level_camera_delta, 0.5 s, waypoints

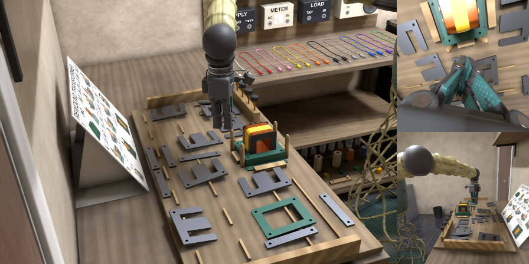R 36 589 1048, 1 100 0, -24 1 -97, 0. Camera 728, -3 51 86, 100 5 0

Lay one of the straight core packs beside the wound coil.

R389538488500568501501
